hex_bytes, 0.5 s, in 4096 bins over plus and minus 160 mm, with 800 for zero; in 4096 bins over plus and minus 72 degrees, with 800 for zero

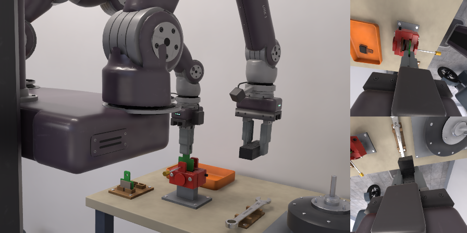R 198 217 906, 0 100 1, 83 1 -56, 31. L 41 273 1092, 0 100 0, -57 0 -82, 4. Base. Camera 427, 1 16 99, 100 -4 0

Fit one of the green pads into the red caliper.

800800800800800800FFB7FF83F845800800800FFF800800800
